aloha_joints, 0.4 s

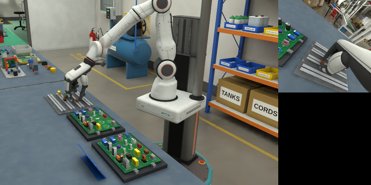R joints 43 1 131 46 21 -73, 471 -285 37, 2 0 -100, 93 -36 2, 7, tips 22 47 177, 22 89 178, 9 62 105, -14 57 94, -30 55 85. Torso joints 360. Base. Camera 1356 882 605, -72 -60 -35, -64 76 3
[0.755, 0.018, 2.295, 0.806, 0.360, -1.268, 0.05, 0.022, 0.047, 0.177, 0.022, 0.089, 0.178, 0.009, 0.062, 0.105, -0.014, 0.057, 0.094, -0.030, 0.055, 0.085, 0.360, 0.000, 0.000, 0.000]

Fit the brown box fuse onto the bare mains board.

[0.758, 0.015, 2.300, 0.813, 0.360, -1.276, 0.00, 0.021, 0.053, 0.177, 0.023, 0.081, 0.178, 0.009, 0.062, 0.105, -0.014, 0.057, 0.093, -0.030, 0.055, 0.085, 0.360, 0.000, 0.000, 0.000]
